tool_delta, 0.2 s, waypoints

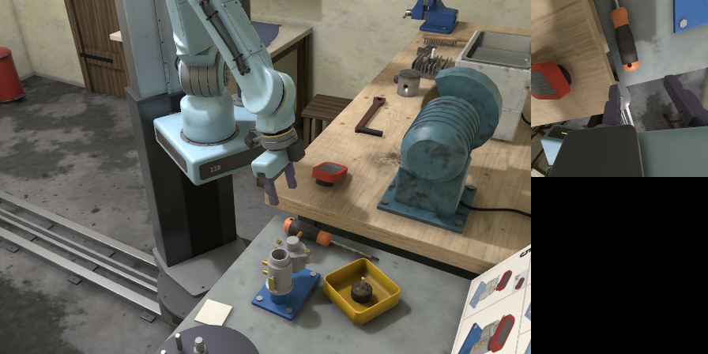R 38 546 790, 21 97 -14, -56 1 -83, 56. Base. Camera 652, -1 56 83, 100 2 0

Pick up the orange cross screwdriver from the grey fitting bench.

R491492513502500492500
